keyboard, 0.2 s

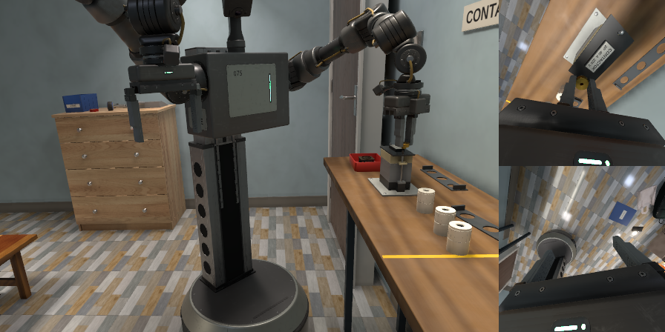R -158 96 630, 0 100 0, -78 0 -63, 110. L 401 193 870, 0 100 0, 93 0 36, 22. Base. Camera 1160, -1 27 96, 100 5 0

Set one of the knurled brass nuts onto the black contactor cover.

L> f6 w1 q12 x22
